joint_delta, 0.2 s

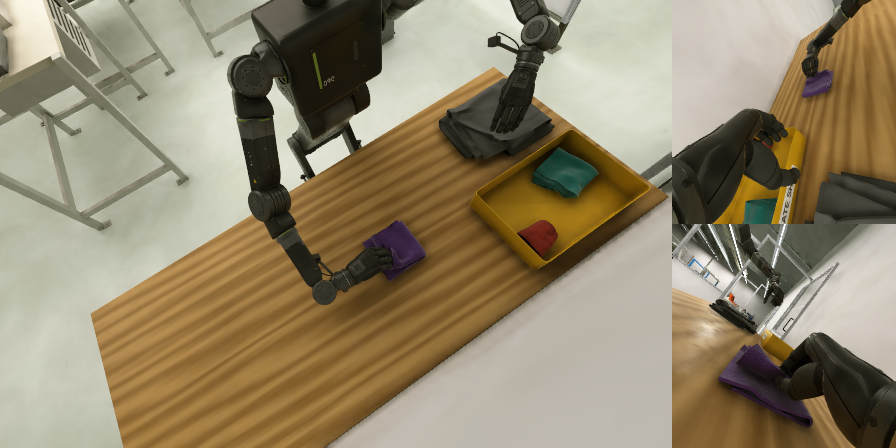R joints 32 25 -27 45 122 -87 -109, 459 -147 842, 2 74 -67, 2 67 74, 0, tips 13 37 124, 16 54 126, 3 51 127, -12 47 122, -28 49 109. L joints 46 90 -59 113 126 -42 -58, 371 326 1012, 11 -18 -98, -52 83 -21, 52, tips 15 -13 124, 21 -81 125, 4 -81 125, -13 -81 122, -28 -83 110. Torso joints 371. Base. Camera 711 -333 1786, -41 12 -91, 54 83 -14

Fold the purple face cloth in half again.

R501500500496500498498500t503504498i503501499m501507499r500510500l499510501 L500500500500500500500499i500500500r500500500l500500500 B500500500
